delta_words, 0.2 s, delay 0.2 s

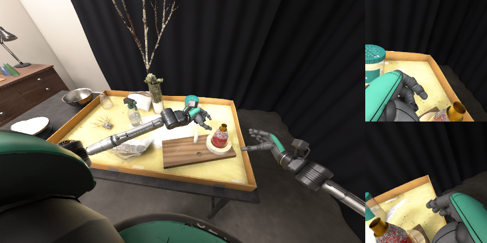R 292 434 331, -70 49 52, 58 -3 81, 96, tips 15 -13 123, 21 105 124, 4 106 125, -13 107 122, -28 105 102. L 129 412 413, 78 61 -10, -16 4 -99, 32, tips 15 -15 124, 15 -79 125, 6 -44 74, -10 -40 66, -21 -39 59. Base. Head 20 44. Camera 591, 0 70 72, 100 0 0

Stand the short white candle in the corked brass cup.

R right 0t500500501i500500500m500500500l500500500 L left 90 down 41 away 19 ccw 1 tipleft 4 open 1t500500500i500500500m500500500r500500499l500500500 B500500500
